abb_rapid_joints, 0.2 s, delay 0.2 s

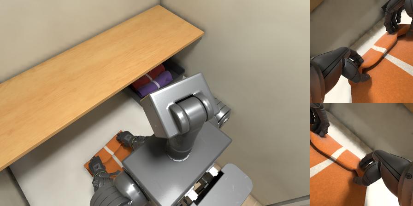R joints 0 19 -57 105 -35 -55 67, 382 5 31, 27 12 -95, 95 12 29, 37, tips 13 14 104, 18 64 105, 3 64 105, -10 61 102, -24 64 92. L joints -24 32 -25 116 -18 -33 48, 364 161 30, 27 -13 -95, -95 12 -29, 38, tips 12 -14 104, 17 -65 105, 3 -64 105, -10 -62 102, -23 -65 92. Torso joints 840. Base. Camera -37 185 1078, 39 -40 -83, -69 -73 3
T_ROB_R: MoveAbsJ [-0.1,18.7,-56.8,105.3,-35.0,-55.4,67.0], vmax, fine, tool0;
T_ROB_R: g_MoveTo 37.4;
T_ROB_R: Set_thumb [12.7,14.0,104.3];
T_ROB_R: Set_index [17.5,64.2,104.8];
T_ROB_R: Set_middle [3.5,63.9,104.8];
T_ROB_R: Set_ring [-10.3,61.3,102.0];
T_ROB_R: Set_little [-23.7,64.0,91.9];
T_ROB_L: MoveAbsJ [-23.6,31.7,-25.2,116.4,-17.8,-33.2,48.3], vmax, fine, tool0;
T_ROB_L: g_MoveTo 38.4;
T_ROB_L: Set_thumb [12.4,-13.7,104.4];
T_ROB_L: Set_index [17.4,-65.2,104.6];
T_ROB_L: Set_middle [3.4,-64.0,104.9];
T_ROB_L: Set_ring [-10.4,-62.2,102.5];
T_ROB_L: Set_little [-23.5,-64.6,92.0];
Set_torso [840.0];
Set_base [0.0,0.0,0.0];

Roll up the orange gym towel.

T_ROB_R: MoveAbsJ [6.5,17.2,-54.8,107.4,-11.1,-68.7,53.4], vmax, fine, tool0;
T_ROB_R: g_MoveTo 35.5;
T_ROB_R: Set_thumb [12.8,14.6,104.7];
T_ROB_R: Set_index [17.5,63.4,105.4];
T_ROB_R: Set_middle [3.4,64.0,104.9];
T_ROB_R: Set_ring [-10.0,63.7,101.8];
T_ROB_R: Set_little [-23.4,65.1,91.7];
T_ROB_L: MoveAbsJ [-11.1,38.8,-32.5,119.5,4.6,-53.7,41.7], vmax, fine, tool0;
T_ROB_L: g_MoveTo 35.6;
T_ROB_L: Set_thumb [12.4,-14.8,104.8];
T_ROB_L: Set_index [17.6,-63.9,105.2];
T_ROB_L: Set_middle [3.3,-63.6,105.1];
T_ROB_L: Set_ring [-10.0,-64.0,102.3];
T_ROB_L: Set_little [-22.8,-65.7,92.0];
